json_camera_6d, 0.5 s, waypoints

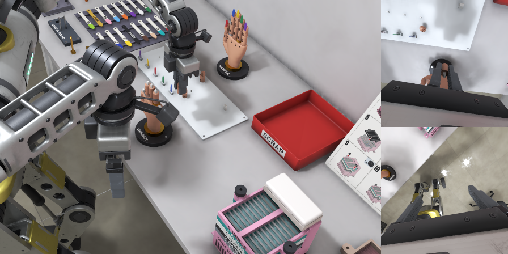R -123 61 766, -6 69 72, 10 72 -68, 110. L -28 -110 1238, -5 69 72, 47 65 -59, 16. Base. Camera 1758, 6 -69 -72
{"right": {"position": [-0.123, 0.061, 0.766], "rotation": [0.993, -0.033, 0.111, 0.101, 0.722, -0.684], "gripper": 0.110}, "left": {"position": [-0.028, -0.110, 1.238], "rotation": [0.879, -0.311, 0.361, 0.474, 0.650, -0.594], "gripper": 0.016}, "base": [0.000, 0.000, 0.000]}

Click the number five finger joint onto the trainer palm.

{"right": {"position": [-0.123, 0.061, 0.766], "rotation": [0.993, -0.032, 0.112, 0.101, 0.722, -0.684], "gripper": 0.110}, "left": {"position": [-0.050, -0.112, 1.190], "rotation": [0.954, 0.248, -0.166, -0.294, 0.681, -0.671], "gripper": 0.000}, "base": [0.000, 0.000, -0.001]}
